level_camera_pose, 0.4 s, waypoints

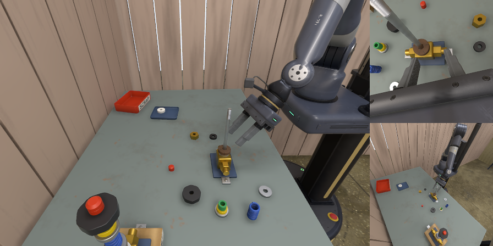R 144 346 435, -63 77 -13, -21 -1 98, 49. Base. Camera 444, -1 56 83, 100 3 0
R536587359437577487479499598049 B500500500

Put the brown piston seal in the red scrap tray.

R529591352438577484475500597049
